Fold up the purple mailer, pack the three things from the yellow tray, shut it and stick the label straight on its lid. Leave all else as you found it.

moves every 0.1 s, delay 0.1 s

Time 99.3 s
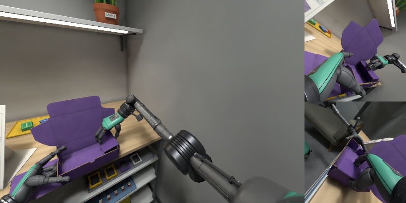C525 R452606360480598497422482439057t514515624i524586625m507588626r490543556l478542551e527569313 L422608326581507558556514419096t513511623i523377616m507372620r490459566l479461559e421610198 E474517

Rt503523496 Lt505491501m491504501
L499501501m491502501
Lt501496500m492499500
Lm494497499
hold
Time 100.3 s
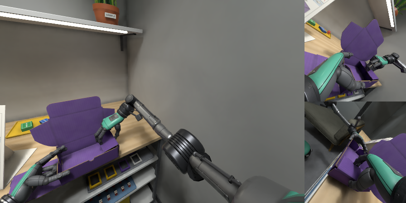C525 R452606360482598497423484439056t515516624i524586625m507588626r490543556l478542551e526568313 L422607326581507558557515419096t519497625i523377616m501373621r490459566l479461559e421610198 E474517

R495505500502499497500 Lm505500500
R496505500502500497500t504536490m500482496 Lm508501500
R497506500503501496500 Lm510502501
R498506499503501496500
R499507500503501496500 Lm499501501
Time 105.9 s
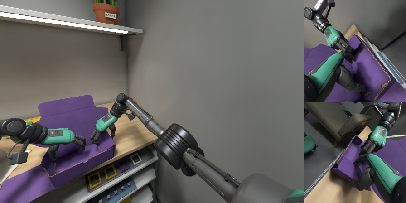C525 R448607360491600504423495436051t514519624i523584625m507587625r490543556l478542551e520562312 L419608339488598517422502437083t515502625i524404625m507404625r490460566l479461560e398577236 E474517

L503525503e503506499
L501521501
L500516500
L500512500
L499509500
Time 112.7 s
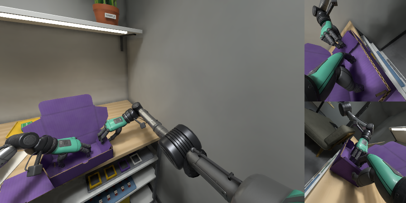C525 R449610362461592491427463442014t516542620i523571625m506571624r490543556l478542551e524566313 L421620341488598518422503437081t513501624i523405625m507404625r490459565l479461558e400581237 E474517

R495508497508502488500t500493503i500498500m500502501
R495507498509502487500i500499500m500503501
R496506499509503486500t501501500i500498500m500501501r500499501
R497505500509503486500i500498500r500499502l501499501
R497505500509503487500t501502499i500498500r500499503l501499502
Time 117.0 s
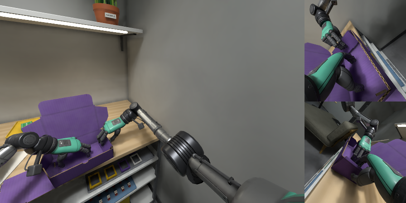C525 R449612362465594495425469441017t516539623i523570626m506571625r490542559l478541554e526569312 L421620340488598517422502437082t514501624i523404625m507404625r490459565l479461558e400581236 E474517

Rt503524489i498484496m499489497l500500499 L498474497
L496475496500499500500
Rt503525488i499483495m499488496r500500499 L495476495500499500500
Rt503526487i499482495 L491474493
Rt503527486m500487495r500501499l500501499 L487473489
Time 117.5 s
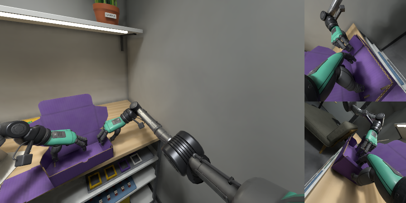C525 R449612362465594495425469442016t516539622i523570626m506571625r490542558l479541552e526569312 L419607339488598518423502436083t515503624i524405625m507404625r490460566l479461559e397577236 E474517

L484475486
Rt504529485i498481494m500486495r499501499 L483479484499498497500
L482486481494486484500
L482494478489474469500
L480497477487469462500
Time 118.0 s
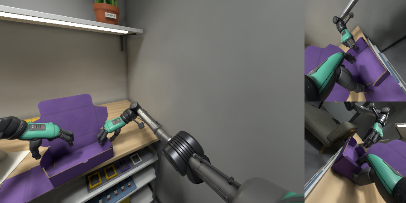C525 R449612362465594494425469442016t516540622i524570626m507570625r490543557l478542551e526569312 L411595331497599514429507430083t515503624i524405625m507404625r490460566l479461559e392574230 E474517

L479496477487468462500e492508466
L481495480487467462500
L484495483487467462500
L490496489487468461500
L495496495489469462500
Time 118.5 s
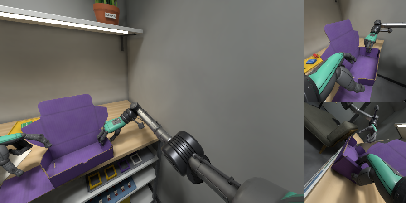C525 R449612362465594494425469442016t516540622i524570626m507570625r489543557l478542551e526569312 L403592320559580509494516401083t515503624i524405625m507404625r490460566l479461559e389579212 E474517

L500503499498475468500
L503510500509481474500
L505517502514483477500
L505520504514483479500
L505519504512486483500
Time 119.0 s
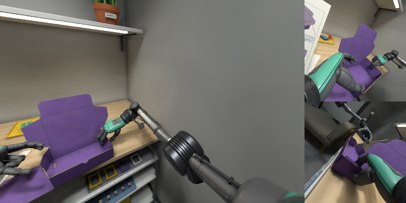C525 R449612362465594494425469442015t516540622i524570626m507570625r489543557l478542551e526569312 L403594320584535542543506410083t515503624i524405625m507404625r490460566l479461559e396591197 E474517

L505514503509490488500
L503507502505495493500
hold
L501500500500500500500
hold
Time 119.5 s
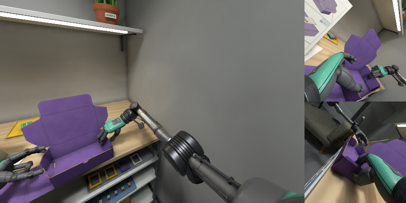C525 R449612362465594494425469442015t516540622i524570626m507570625r489543557l478542551e526569312 L405599322580512558558508419083t515503624i524405625m507404625r490460566l479461559e408602195 E474517

Lt498508499i497504501m497492500
Lt498515497i498485496m498485498
Lt497519494i499485496m498485498
Lt498518492i501485496m500486497
Lt498514493i501489496m500490498
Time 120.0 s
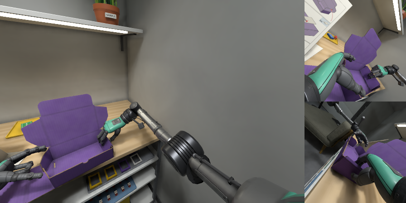C525 R449612362465594494425469442015t516540622i524570626m507570625r489543557l478542551e526569312 L405599322580512558558508419096t513516621i522394623m504391624r490460566l479461559e408602195 E474517

Lt499509495i501491496m500492498
Li500492496m500494499
Li500494497m500495499
Li500497499m500496500
Li500498499m500496499
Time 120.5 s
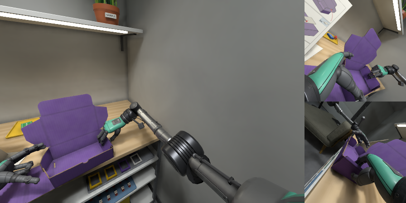C525 R449612362465594494425469442015t516540622i524570626m507570625r489543557l478542551e526569312 L405599322580512558558508419096t511528616i523379617m504378621r490460566l479461559e408602195 E474517

Li500499499m500496499
hold
Rt504529484r500500499 Lm500499500
Rt503523489i498485496m499490497 L501501499
Rt501508497i499495499m500496499 L504504498501501498500
Rt500499500i501500500m500499500r500500501 L507508497502503497500i500500501
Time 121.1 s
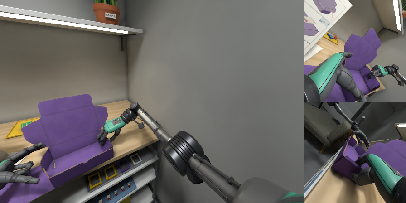C525 R449612362465594494425469442016t516540622i524570626m507571625r490543556l478542551e526569312 L405599322580512558558508419096t511528616i523378616m504373620r490460566l479461559e408602194 E474517

Rt500501500i500499500m500499500 L506510497502503498500
Rt500502500i500499500m500499500 L503509498502502498500
Rt500503499 L501507499
L502506499500501500500
Rt500504498m500498499 L505502501498506499500i500499500e493496505
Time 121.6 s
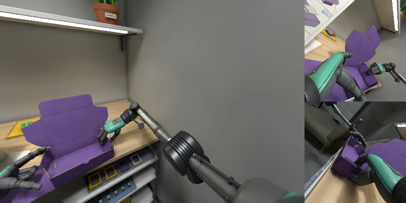C525 R449612362465594494425469442021t516536624i524572626m507572626r490543557l478542551e526569312 L407604320583507556555508417096t511528616i523378616m504373621r490460566l479461559e412605196 E474517

Rt500505498i500498499 L509501502497511498500e489494511
Rt500506498i500497499 L510505501502509503500e499500510
Rt499497501i500496499m499497499r500497509l501497508 L510511499507503507500
Rt499500500i499494499m499496499r500498508l501497507 L510509499506497504500m499500500
Rt500505498i499493498m499494498r500499504l501499504 L509505501502492500500m497501501
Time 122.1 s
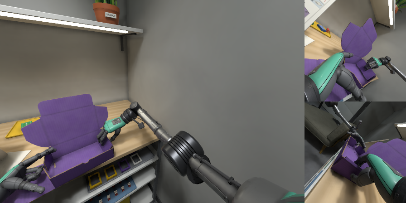C525 R450612362465594494425469442020t516536623i524571626m507572626r490542559l478541553e526569312 L412606320588509546545513412096t511528616i523379617m506373620r490460566l479461559e412605199 E474517

Rt501510497i499494499r500500497l500501498 L508503502500489499500m495501501
Rr500500497l501500497 L507502502499489498500m493502501
Rr500500497l501500498 L506501502499492497500m493502501
Rr500500497l500501498 L504501502499494498500m493502500
Rt501505498l500500498 Lm495501500
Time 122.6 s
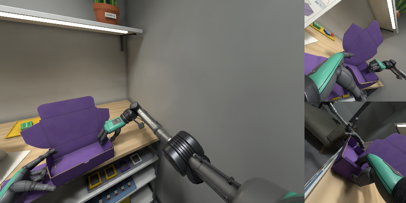C525 R449612362465594494425469442017t516537623i524568625m506569625r490540561l479539555e526569312 L416607322580508560558515420096t511528615i523379617m503374621r490460566l479461559e419609195 E474517

Rt501504499i500497500m500498500r500501497l500500498 Lm497500499
Rt500503499l500501498 L500502500m500498498
Rr500501498 Lm502497498
Rt500502499i500498499m500499499r500501499 Lm503496498
Rt500501500r500501500l500500501 Lm502497500
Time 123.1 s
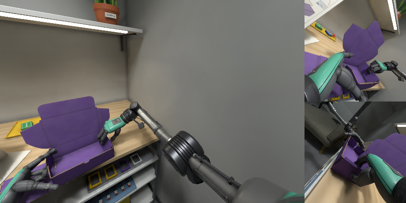C525 R449612362465594494425469442018t516535623i524568626m506569625r490541558l478541552e526569312 L416607322578508562561514422096t511528615i523379617m504373620r490460566l479461559e419609194 E474517

Rt500501500i500499499r500500502 Lm500499501
R501499501t500503499m500499500l501499502 Lm497503503
Rt501506498i499497499l501500501 Lm495506504
Rt501507498m500498500r500501499l501500500 Lm493509504
Rt501508498r500501498l500501498 Lm492507502
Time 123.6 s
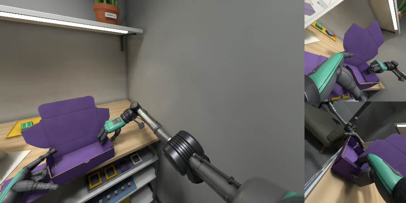C525 R450612362465594494425469442019t516535623i524569625m506570625r490542559l479540554e526569312 L416608322578507562561514422096t511528615i523379617m506373621r490460566l479461559e419609194 E474517

Ri499496499m500497499 Lm492502499
Rr500501498 Lm493498496
Ri500496500 Lm495494495
Rt501506498 Lt500501500m498492495
Rt501505499i500497500l500500499 L500502500t501493504m500491496
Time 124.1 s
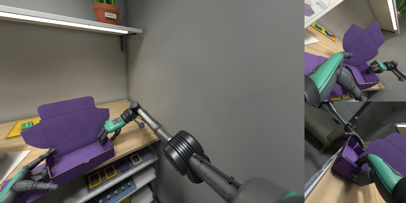C525 R450612362465594495425469442017t516537623i523568625m506569625r490543557l478541552e526569312 L416607322578508562561515422096t511528615i523379617m501375620r490460566l479461559e419609194 E474517

Rt500503499m500498500 Lt502484507m502496499
Rt500502499i500498499m500499500r500499501l500500501 Lt503481506m501501502
Rt500501500r500499502 Lt503481505m501508506
Rt500499500i500499500r500499503l501499503 Lt502484502m500509506
Rr500499503l501499503 Lm498512506
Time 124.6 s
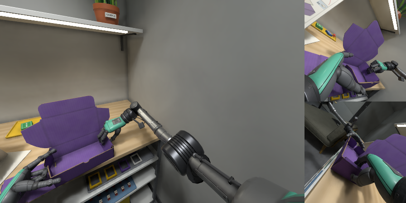C525 R450612362465594494425469442018t516536623i524568625m506569625r490542557l478541552e526569312 L416608322578508562561514422096t514507624i523379617m505370619r490460566l479461559e419609194 E474517

Rt500501500r500499503 Lt502493500m496511504
Rl500499502 Lt503493500m495507502
Lt504496501m494500499
Rt500501500r500500501 Lt505498501m493493495
Rt500500499m500499500r500500501l501500501 Lt505496501m493490494
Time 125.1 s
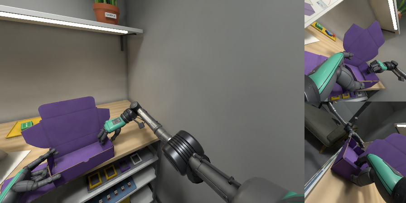C525 R450612362465594494425469442020t515534624i524569626m506569625r490541561l478540555e526569312 L416608322578508562561514422096t517497624i523379617m504380624r490460566l479461559e419609194 E474517

Rm500500499r500500502 Lt505496501m495487493
Rt500499500l500500502 Lt503497501m497489494
Rt500502500
Rt501507499i500497500m500497500r500500499l500501500 Lt498510498m505511506
Rt501509498i499497499r499500498l501501498 Lt496514497m506512507
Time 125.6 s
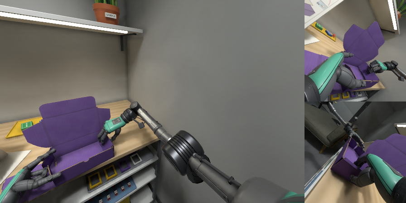C525 R450611362465594494425469442021t515533624i524569626m506569625r490541563l478539557e526569312 L416607322578508562561514422096t523494626i523379617m501364615r490460566l479461559e419609194 E474517

Rt501507498r499500497
Rt501504499r500500497l500500498 Lt499501499m502505503
Rt500502500i500499500l500500498 Lt502494501
Rr500500499l500500499 Lt502492501
R498502499502501497500t502512496i500495499m499495498r500500501
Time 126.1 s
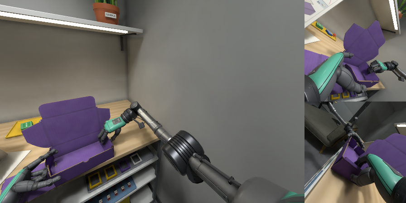C525 R450612362465594494425469442017t516535624i523568625m507568625r490541560l478540555e526569312 L416608322578507562561513422096t520503624i523379617m508377622r490460566l479461559e419609194 E474517

R496505499504501493500t503524490i499489497m499489496r500501500
R496506498506501491500t505532483i498484495m499485493r500501499l500500499
R495505498507501491500t504527486m500486494r500501498l500501498
R497504499505501493500m500487495r500501497
R499503500502501496500l500501498
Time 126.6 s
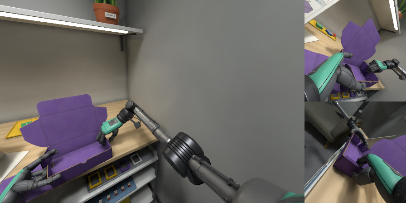C525 R449613362476597503421483441003t516544621i523562624m506563623r490542559l478541553e526570312 L416608322578507562561513422096t521498624i523379617m508378623r490460566l479461559e419609194 E474517

R500503500501500497500
R501503501501500498500r499501499
R501502501
R502502502
R502501502
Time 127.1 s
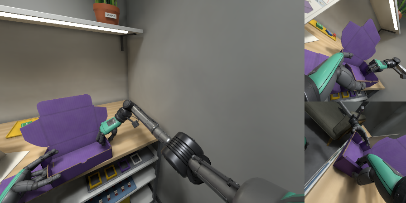C525 R449613362481598506420488441003t516544621i523562624m507563623r490543556l478542551e526570312 L416608322578507562561513422096t521498624i523379617m508378623r490460566l479461559e419609194 E474517

R502500502499500501500
hold
R501500501499500501500t504524487i499488496m499486494r500500499
hold
hold
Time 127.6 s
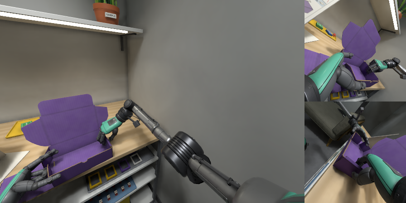C525 R449613362479598504421486441003t516544621i523562624m507563623r490543556l478542551e526569312 L416608322578507562561513422096t521498624i523379617m508378623r490460566l479461559e419609194 E474517

R499499500 L500492498t496504500i501510505m499509502
R498499499500501500500 L501483495t494509500i501520509m498518503
R498499499 L500482493t495509500m499518502
R499499499500501500500 L499484492499501501500m499512501
L498484492491503508500m500505500
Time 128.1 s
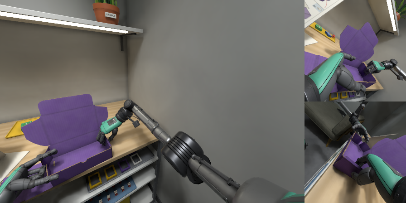C525 R449613362479598504420486441003t516544621i524561624m507563623r490543556l478542551e526569312 L416602320578507562561513422095t516506624i524398625m507394626r490460566l479461559e416607191 E474517

R500500500500501500500 L498483492483506516500e434444487
R503500500500502500500 L496484491480508520500
R508500499500502500500 L495487491479507521500
R514499499500502500500 L495490493481504521500
R517499500500503500500 L495494496484502521500
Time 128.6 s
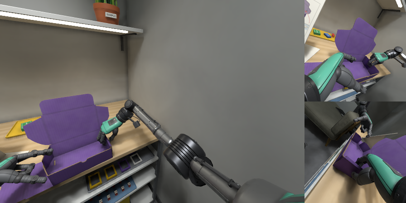C525 R450613362479598505419486443003t516544621i524561624m507562623r490543556l478542551e529572312 L415596315577545546549505413093t515508624i524400626m506399626r490460566l479461559e391581187 E474517

R518499499500503500500 L494500501488499522500
R519499499500503500500e523511500 L491505504491496522500
R518499499e522508500 L490509507492495522500
R515499499500502500500e517507499 L489511509492496523500
R512500499500502500500e513507498 L490513510492496523500
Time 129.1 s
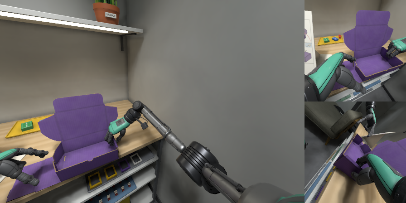C525 R460612362480598506416486447003t517544621i524562624m507562623r490543556l478542551e540579312 L409598316550580534551505414093t515508624i524400626m507399626r490460566l479461559e386574194 E474517

R510500500500502500500e510505498 L492515510492495522500
L496515509493495520500
R502499500 L499514507494496516500
R500499499 L500516506495496511500
L501516505497495508500
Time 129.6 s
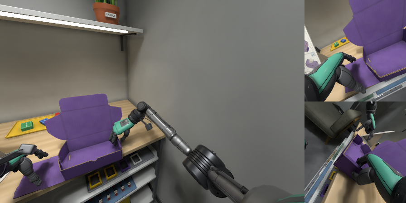C525 R464612361480598507415486449003t517544621i524562624m507562623r490543556l478542551e544581311 L405606320514596524554513417093t515508624i524400626m507399626r490460566l479461559e388579207 E474517

L502513504498496505500
L503510503498497503500
hold
L501501500
hold
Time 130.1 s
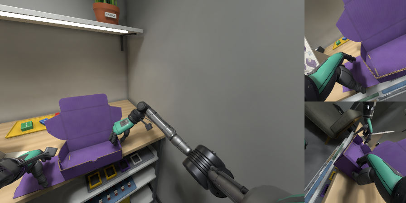C525 R464612361480598507415486449003t517544621i524562624m507562623r490543556l478542551e544581311 L405613322504598520558514420093t515508624i524400626m507399626r490460566l479461559e391582212 E474517

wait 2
R499500500499498500500
R499500500497495499500
R499499500497494498500t502525487i498489497
R498499500498495498500
R498499500497495498500
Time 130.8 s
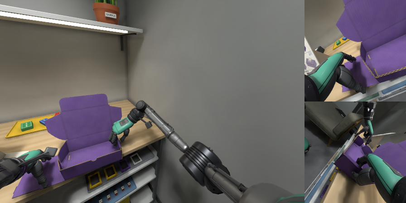C525 R464612361481598503418485445003t517544621i524562625m507561623r490543556l478542551e541578312 L405613322504598520558514420093t515508624i524400626m507399626r490460566l479461559e391582212 E474517

R499499500497495498500t501524487i498487496m499488495
hold
hold
hold
hold
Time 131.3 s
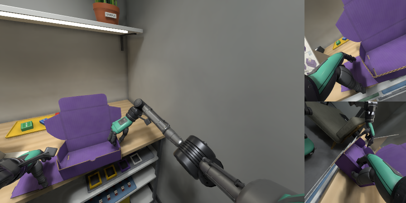C525 R463612361483599498421485440003t518544621i523563625m507561623r490543556l478542551e536574313 L405613322504598520558514420093t515508624i524400626m507399626r490460566l479461559e391582212 E474517

hold
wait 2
R499502499499507502500t498518492i499490497m499492497l500500499
R497505498498514503500t497512495i500493498m499494498
R498508499499511502500t497509497i500495499m499496499
R500510499500504501500t498507497i500498499m500497499
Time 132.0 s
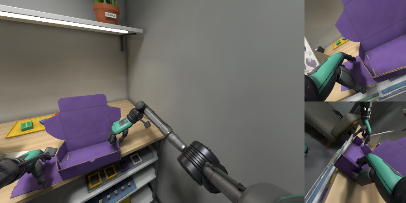C525 R462613361480598499415482450004t516543622i524562625m506562623r490543556l478542550e540578312 L405613322504598520558514420093t515508624i524400626m507399626r490460566l479461559e391582212 E474517

R500512500t498505498i500499500m500498500
R500514501t498503499i501500500
Rt501502499i499497499m500499500
Ri499497499 L499501502
Rt501502500i499498499
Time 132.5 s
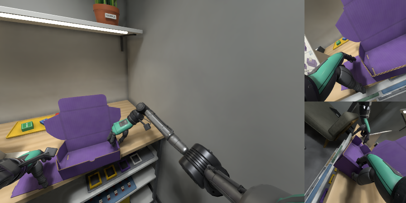C525 R462613362478598501415481451006t515542622i524562625m506563624r490543556l478542550e541580312 L405613322504598520558514420093t515508624i524400626m507399626r490460566l479461559e390583212 E474517

Rt500502500l501500501
Rm501500500
Rm500499500r500500501
hold
hold
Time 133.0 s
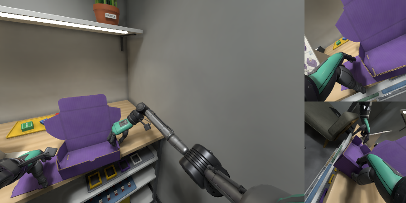C525 R462613362478597501415481451007t516541623i523562625m506563624r490543555l478542551e541580312 L405613322504598520558514420093t515508624i524400626m507399626r490460566l479461559e391583212 E474517

R500515500
R500516500
Rr500499501
hold
hold
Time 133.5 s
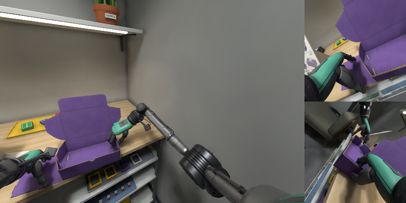C525 R461613362477597502415481451007t516541623i523562625m506563624r490543556l478542551e541581312 L405613322504598520558514420093t515508624i524400626m507399626r490460566l479461559e390583213 E474517

R501517501r500500501l501500501
R501519501
hold
hold
hold
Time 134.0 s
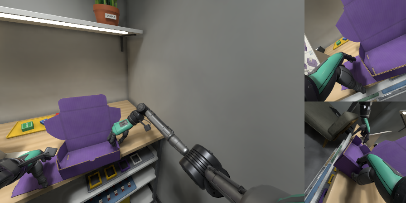C525 R461614362476597502415480451007t516541623i523562625m506563624r490543556l479542552e541581312 L405612323504598520558514420093t515508624i524400626m507399626r490460566l479461559e390583213 E474517

R501520500
R501521500
hold
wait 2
R500517500 L495494507502504491500t500504499i500494498m500495500
R500513500 L491486511505509481500
